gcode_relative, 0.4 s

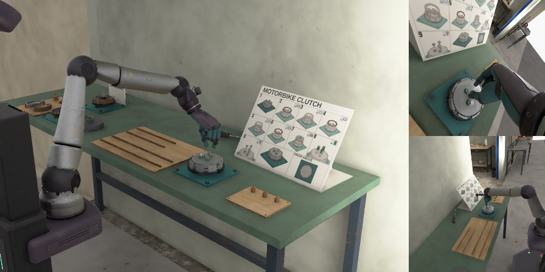R 593 -129 103, 0 0 -100, 37 -93 0, 5, tips 15 33 125, 15 61 126, 6 43 75, -10 40 66, -22 39 59. Base. Camera -635 -1314 787, 66 66 -36, 70 -71 0

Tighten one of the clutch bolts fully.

G91 G1 X0.0 Y0.2 Z-22.1 A0.0 B0.0 C0.0 S4.3
